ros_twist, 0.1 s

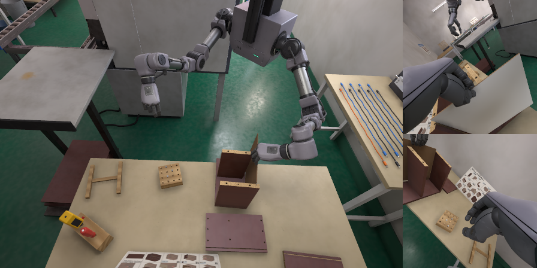R 708 -58 1147, 2 3 -100, 54 84 3, 16, tips 15 31 124, 22 63 125, 5 62 125, -11 40 66, -27 37 60. L 518 411 1060, 5 -22 -97, -46 86 -22, 0, tips 15 -40 122, 21 -50 125, 5 -50 124, -11 -49 121, -28 -49 109. Base. Camera 1063 545 1855, -46 -40 -79, -69 72 3

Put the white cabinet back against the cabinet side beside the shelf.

right_twist: {linear: {x: 0.000, y: 0.000, z: 0.000}, angular: {x: 0.00, y: 0.00, z: 0.00}}
right_gripper: {position: 0.016}
right_thumb: {thumb_x: 0.000, thumb_y: 0.000, thumb_z: 0.000}
right_index: {index_x: 0.000, index_y: 0.000, index_z: 0.000}
right_middle: {middle_x: 0.000, middle_y: 0.000, middle_z: 0.000}
right_ring: {ring_x: 0.000, ring_y: 0.000, ring_z: 0.000}
right_little: {little_x: 0.000, little_y: 0.000, little_z: 0.000}
left_twist: {linear: {x: 0.004, y: 0.007, z: 0.009}, angular: {x: 0.00, y: 0.00, z: 0.00}}
left_gripper: {position: 0.000}
left_thumb: {thumb_x: 0.000, thumb_y: 0.000, thumb_z: 0.000}
left_index: {index_x: 0.000, index_y: 0.000, index_z: 0.000}
left_middle: {middle_x: 0.000, middle_y: 0.000, middle_z: 0.000}
left_ring: {ring_x: 0.000, ring_y: 0.000, ring_z: 0.000}
left_little: {little_x: 0.000, little_y: 0.000, little_z: 0.000}
cmd_vel: {linear: {x: 0.000, y: 0.000}, angular: {z: 0.00}}
